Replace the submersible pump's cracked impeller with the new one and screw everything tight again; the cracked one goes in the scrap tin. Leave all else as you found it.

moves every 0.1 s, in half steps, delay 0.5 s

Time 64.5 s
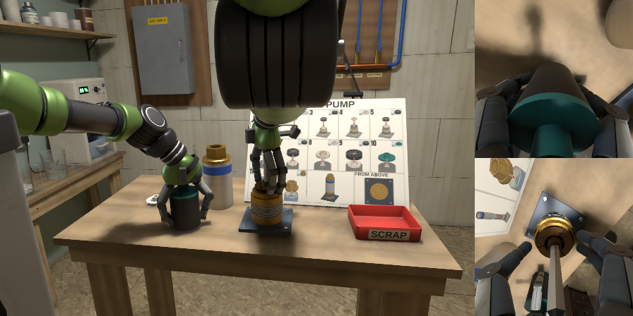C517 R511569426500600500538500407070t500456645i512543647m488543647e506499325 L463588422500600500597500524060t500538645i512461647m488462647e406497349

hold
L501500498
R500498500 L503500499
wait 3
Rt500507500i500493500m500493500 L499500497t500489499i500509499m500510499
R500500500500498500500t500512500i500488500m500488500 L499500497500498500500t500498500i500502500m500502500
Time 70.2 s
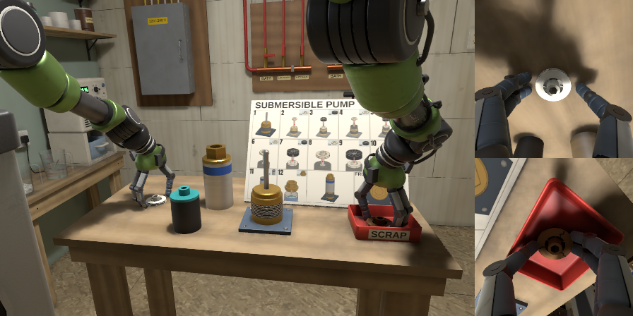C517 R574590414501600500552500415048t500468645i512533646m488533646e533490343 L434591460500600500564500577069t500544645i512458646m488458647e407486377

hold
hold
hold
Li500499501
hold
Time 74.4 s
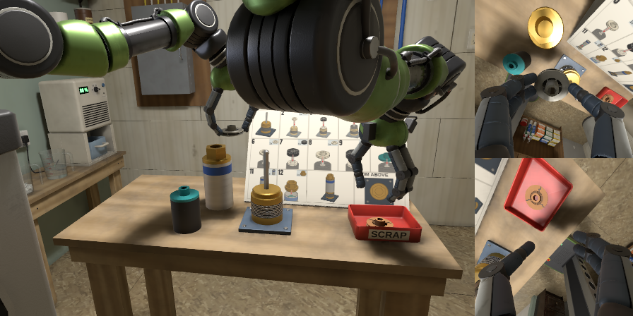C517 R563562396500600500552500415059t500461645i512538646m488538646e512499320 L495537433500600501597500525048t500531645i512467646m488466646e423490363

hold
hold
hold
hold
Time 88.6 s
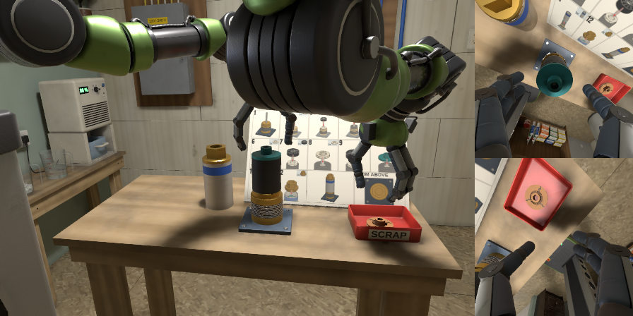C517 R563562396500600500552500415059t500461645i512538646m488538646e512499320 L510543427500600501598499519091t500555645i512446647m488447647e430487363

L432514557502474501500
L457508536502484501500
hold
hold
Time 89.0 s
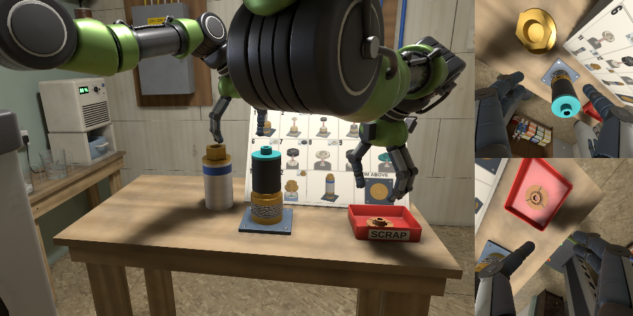C517 R563562396500600500552500415059t500461645i512538646m488538646e512499320 L494543441500600500592500540092t500555645i512446647m488446647e424488366

hold
L497498496500500500500
L497502496
L496522495
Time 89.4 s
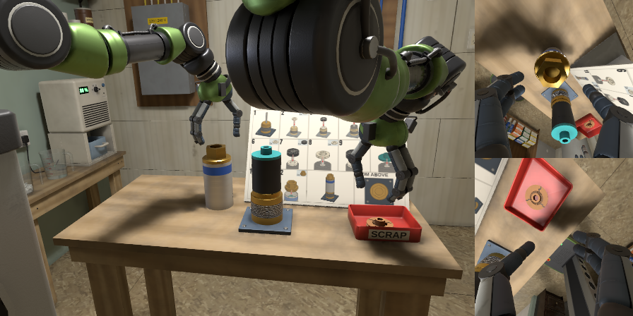C517 R563562396500600500552500415059t500461645i512538646m488538646e512499319 L482545453500600500584500554092t500555645i512446647m488446647e421487370

L496546495
L496566495
L496576498
L496576498
L498568499
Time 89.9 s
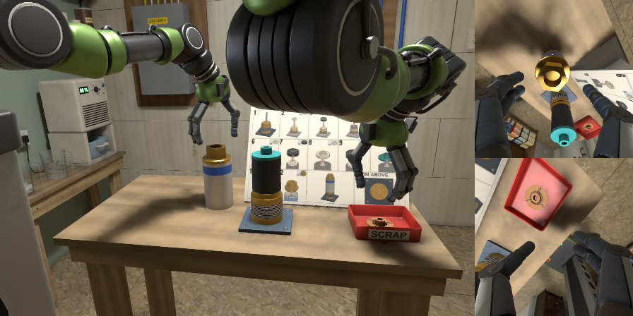C517 R563562396500600500552500415059t500461645i512538646m488538646e512499319 L481546453500600500583500555092t500555645i512446647m488446647e420487370

L498544499
hold
hold
hold
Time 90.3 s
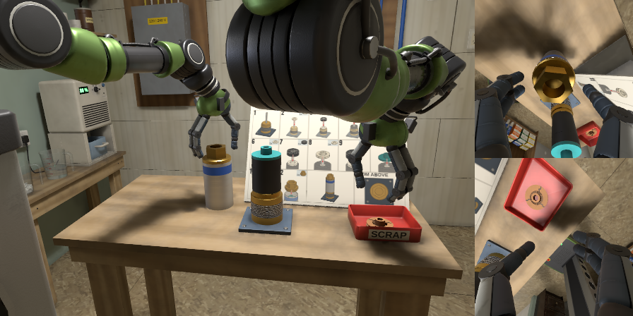C517 R563562396500600500552500415059t500461645i512538646m488538646e512499320 L481556453500600500583500555092t500555645i512446647m488446647e421487370

Lt500495500i500503500m500504500
L499498497500498500500t500487500i500511500m500512500
Lt500487500i500511500m500512500
L501498498500500500500t500487500i500511500m500512500
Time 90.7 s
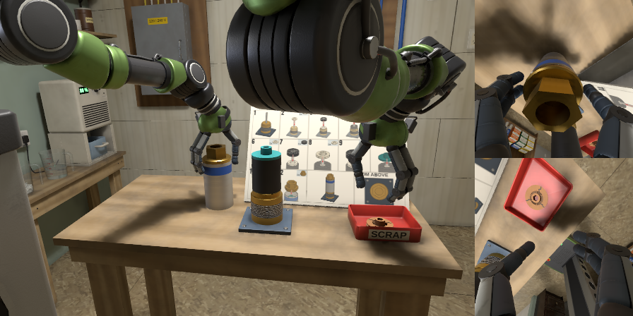C517 R564562396500600500552500415059t500461645i512538646m488538646e512499319 L481565453500600500583500555092t500555645i512446647m488446647e422486372

L498498499t500501500i500512500m500506500
Lt500490500i500507500m500508500
Lt500478497i500515499m500516499
Lt500468493i500521497m500523497
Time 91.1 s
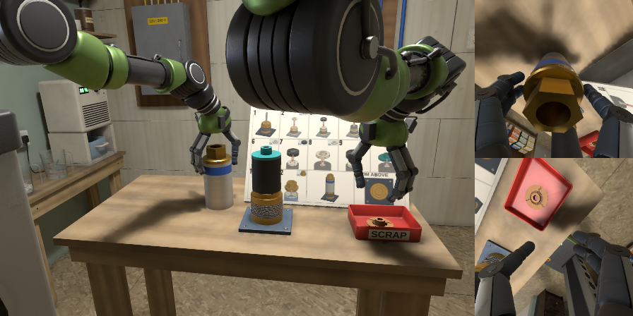C517 R563562396500600500552500415059t500461645i512538646m488538646e512499319 L481565453500600500583500556078t500548645i512452647m488453647e422486372

Li500522497
L498494499t500469493i500524496m500524496
L496474498
L496446498
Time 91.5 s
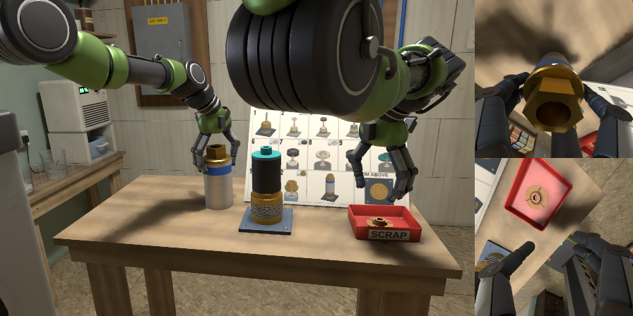C517 R563562396500600500552500415059t500461645i512538646m488538646e512499320 L481565453500600500583500555072t500545645i512456647m488457647e422486372

L498414499
L498388499
L499380497
L499380497
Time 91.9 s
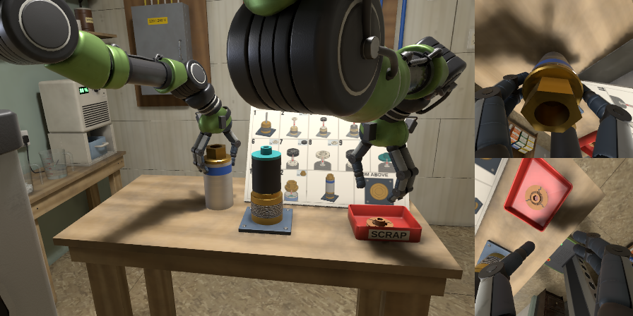C517 R564562396500600500552500415059t500461645i512538646m488538646e512499320 L481565453499600500583501555069t500543645i512456647m488457647e422486373

L498384499
L500384500
L505380496
L512378486500502500500
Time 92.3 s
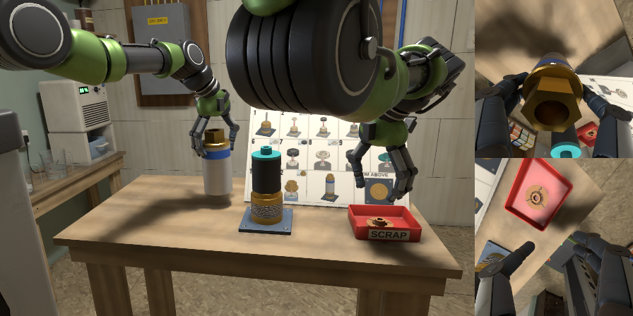C517 R563562396500600500552500415059t500461645i512538646m488538646e512499319 L481552453500600500583500555069t500543645i512456647m488457647e420487370

L530384468
L550396451500504500500
L570424435500506500500
L583450421500508500500
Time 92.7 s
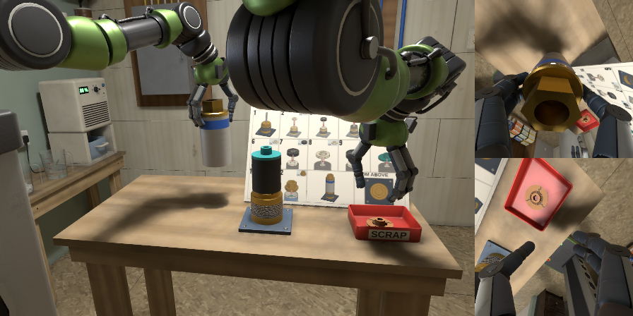C517 R564562396500600500552500415059t500461645i512538646m488538646e512499319 L481532453500600500583500555069t500543645i512456647m488457647e420488370

L589474415500508500500
L590486413498508499500
L584506420498506499500
L573522427500506500500
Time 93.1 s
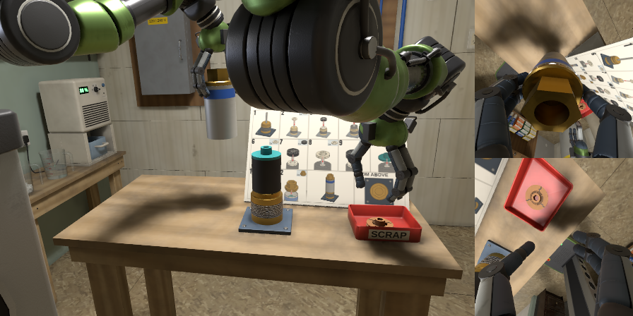C517 R563562396500600500552500415059t500461645i512538646m488538646e512499319 L487514448500600501584500554069t500543645i512456647m488457647e424486371

L548538450
L523544473
L505532491
hold
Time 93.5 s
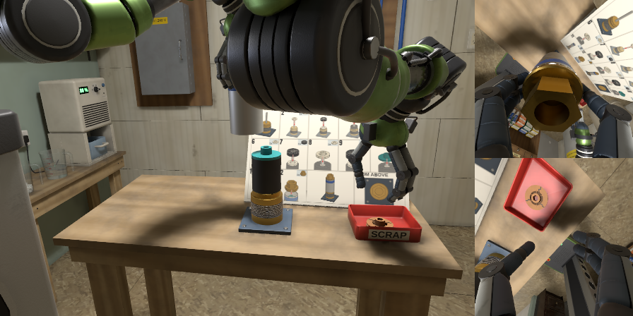C517 R564562396500600500552500415059t500461645i512538646m488538646e512499319 L503511433500600500587500550069t500543645i512456647m488457647e430485367

hold
hold
hold
hold
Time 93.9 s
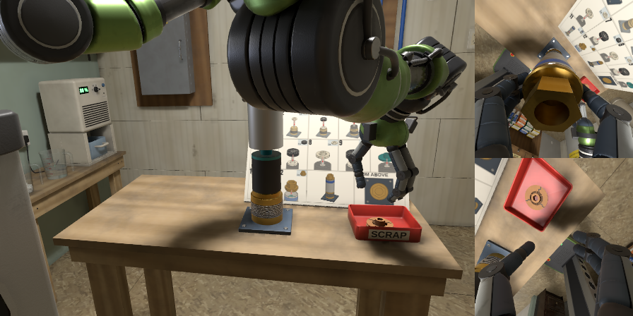C517 R564562396500600500552500415059t500461645i512538646m488538646e512499319 L512519426499600500588500548069t500543645i512456647m488457647e433486362

hold
L496502498
L497514496
L497524496
L497530496
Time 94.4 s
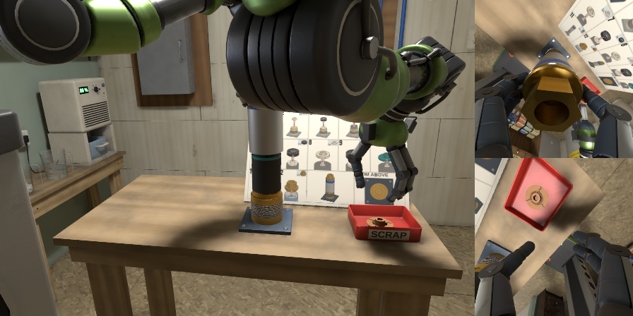C517 R564562396500600500552500415059t500461645i512538646m488538646e512499319 L512520426500600500588500548069t500543645i512456647m488457647e433486362

L497538496
L497548496
L496554498
L496558498
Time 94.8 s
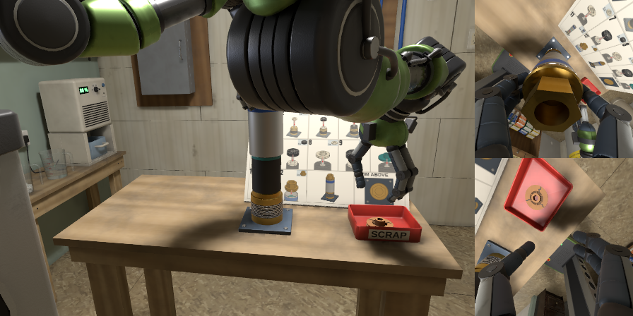C517 R564562396500600500552500415059t500461645i512538646m488538646e512499319 L512523426500600500588500548069t500543645i512456647m488457647e432487362

L496558498
L497554496
L497542496
L497528496500502500500
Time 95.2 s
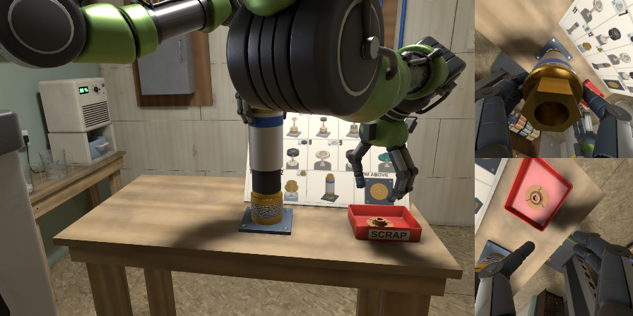C517 R564562396500600500552500415059t500461645i512538646m488538646e512499319 L512531425500600500588500548069t500543645i512456647m488457647e431487361

L496512498500508500500
L498500499500520500500
L497496496500544500500
L497496496500570500500
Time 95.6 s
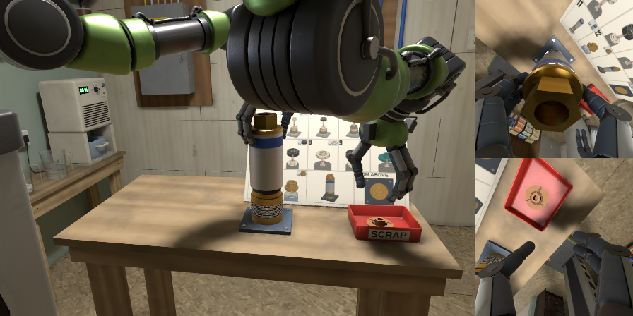C517 R564562396500600500552500415059t500461645i512538646m488538646e512499319 L512542425500600500588500548069t500543645i512456647m488457647e431488360

L496496495500596500500
L496496495501614498500
L496496495499624497500
L496496498498628499500
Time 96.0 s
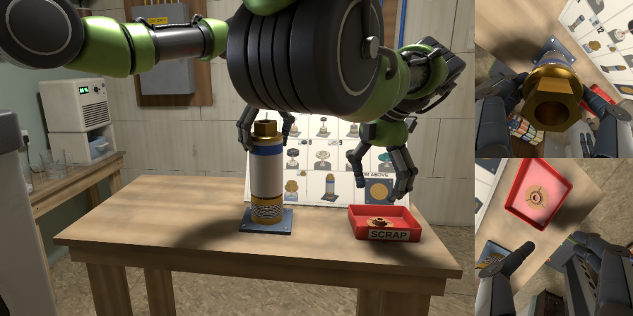C517 R563562396500600500552500415059t500461645i512538646m488538646e512499319 L512545426499600500591501541069t500543645i512456647m488457647e431487361

L496496498498628499500
L496496498498626499500
L496496498498614499500
L498496499498598499500
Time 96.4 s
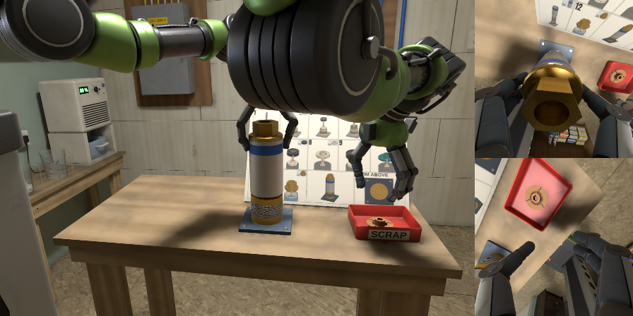C517 R564562396500600500552500415059t500461645i512538646m488538646e512499319 L512545425499600501597501475069t500543645i512456647m488457647e433483368

L499496497500564500500
L499496497500532500500
hold
hold
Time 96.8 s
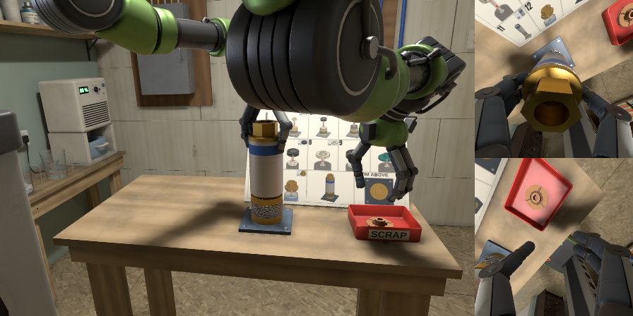C517 R563562396500600500552500415059t500461645i512538646m488538646e512499319 L511545425500600501560501420069t500543645i512456647m488457647e440475376

hold
L497492496
hold
hold
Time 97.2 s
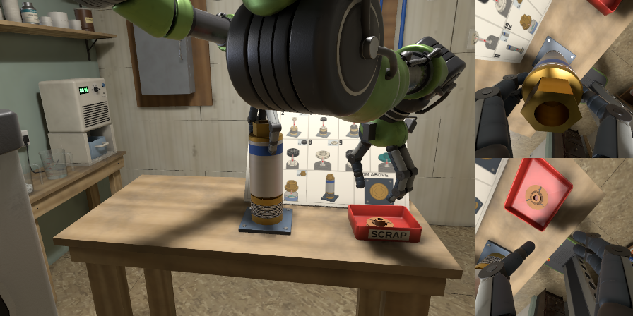C517 R563562396500600500552500415059t500461645i512538646m488538646e512499319 L511545425500600500528500404069t500542645i512456647m488456647e447465383

hold
L496492495
hold
hold
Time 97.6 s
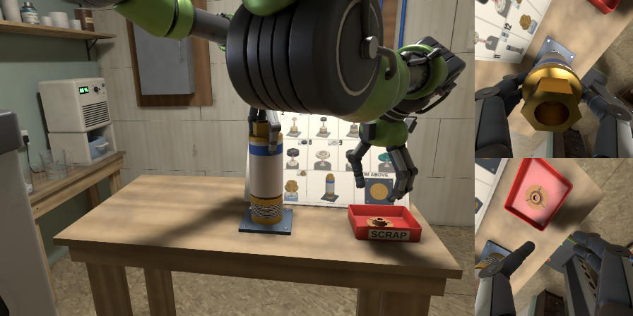C517 R563562396500600500552500415059t500461645i512538646m488538646e512499319 L511545425500600500527500404069t500542645i512456647m488456647e448464383

L497492496
Lt500472494i500524496m500524496
L499498497t500486498i500512499m500512499
L501500498500496500500t500501500i500500501m500500501
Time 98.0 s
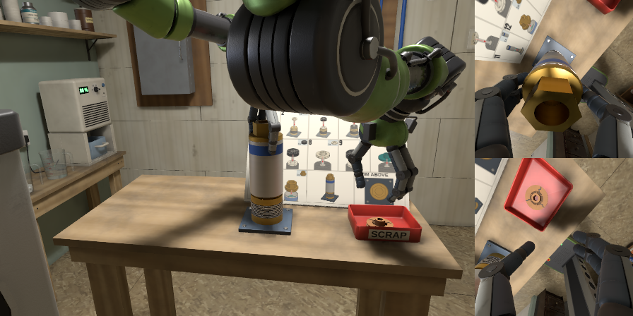C517 R564562396500600500552500415059t500461645i512538646m488538646e511499319 L511545425500600500527500404069t500542645i512455647m488456647e447465382

L501502498502492501500t500502500i500498500m500498500
L501500498502490501500t500503500i500497500m500498500
L501502498504472502500t500503500i500497500m500497500
L499500497505446503500t500508500i500493500m500494500
L497500496508414506500i500495500m500493500
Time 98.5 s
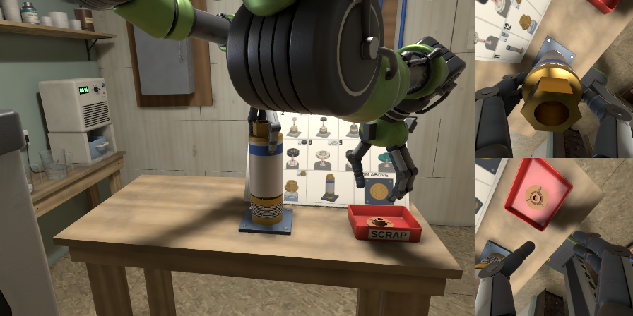C517 R563562396500600500552500415059t500461645i512538646m488538646e511499319 L511545425500600500527500404070t500543645i512455647m488456647e447465382

L497496496510390507500i500498499m500497499
L499496497509376509500
L499496497508370511500m500501500
L500496500507368513500
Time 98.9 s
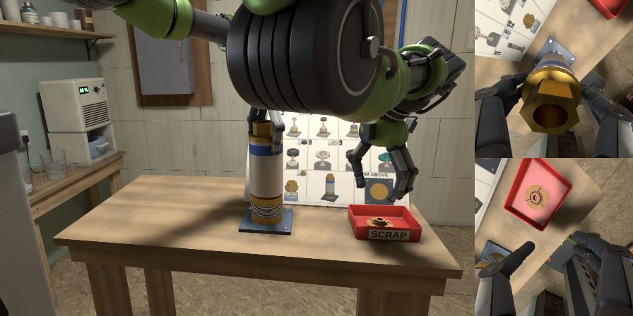C517 R564562396500600500552500415059t500461645i512538646m488538646e512499319 L512545425499600502538502407077t500546645i512452647m488452647e447466382

L502496501504368513500
L502496501503378513500
L502496501499390511500
L500496500499420506500
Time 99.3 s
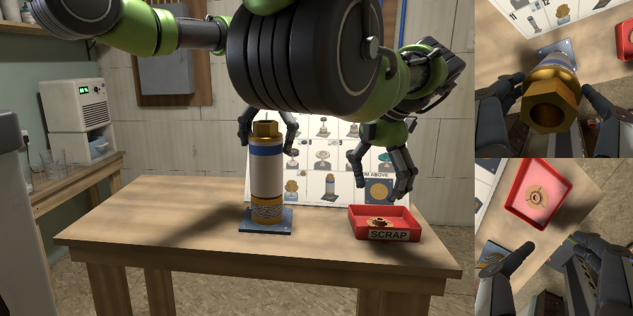C517 R563562396500600500552500415059t500461645i512538646m488538646e512499319 L511545425490599503591511459087t500552645i512449646m488448646e439479371

hold
L498498499502484501500
hold
hold
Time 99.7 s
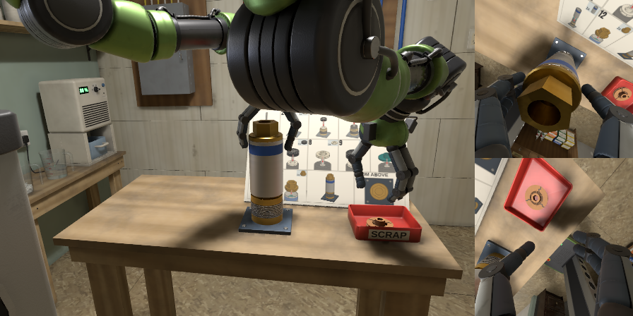C517 R564562396500600500552500415059t500461645i512538646m488538646e512499320 L512545426482598495595518525087t500552645i512449646m488448647e439480368

Lt500498501i500502501
L497498496500502500500t500489501i500510501m500509500
L497498496500506500500t500487500i500513500m500511500
L497498496500508500500t500489500m500511500
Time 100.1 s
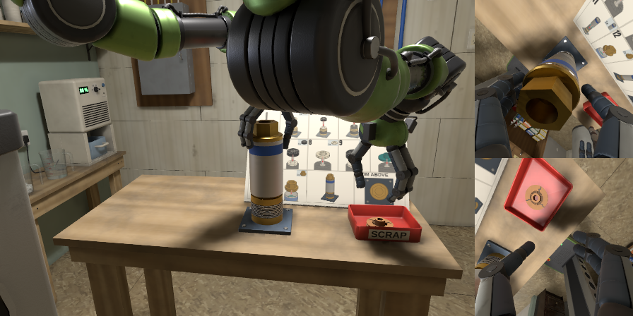C517 R563562396500600500552500415059t500461645i512538646m488538646e512499319 L512545426482598490585520549087t500552645i512449646m488448647e440480368

L496498498500514500500t500500499i500499500m500501500
L497498496500538500500t500495500i500503500m500503500
L497498496500568500500t500489499i500507499m500506499
L498498495500602500500t500485498i500511499m500509499
L496498494500624500500
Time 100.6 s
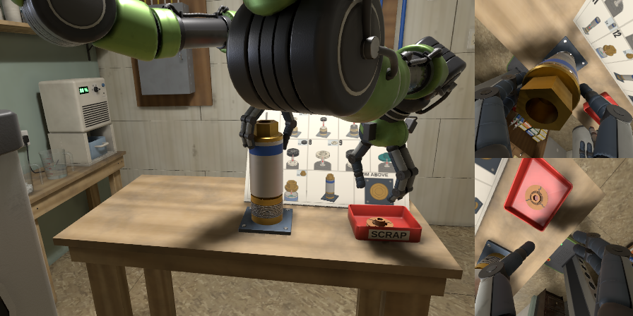C517 R564562396500600500552500415059t500461645i512538646m488538646e512499319 L512545426482598490585520548074t500545646i512454647m488455647e440480367

L496498494498638499500t500485498i500512499m500511499
L496498494498644499500t500485499
L496496495498646499500
L496496495500646500500
